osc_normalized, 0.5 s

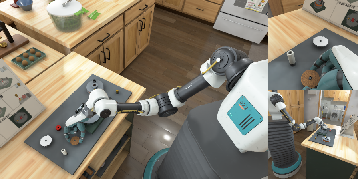R 614 -231 28, 19 53 -82, 94 -34 0, 21, tips 15 21 124, 16 70 125, 6 44 66, -10 40 59, -21 40 54. Camera 505 149 798, -24 -59 -77, -95 31 6

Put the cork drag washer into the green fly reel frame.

[-0.052, -0.059, 0.263, 0.001, 0.000, -0.098, 0.87, 0.000, 0.000, 0.000, 0.000, 0.000, 0.000, 0.000, 0.003, -0.010, 0.000, 0.005, -0.009, -0.002, 0.005, -0.009]
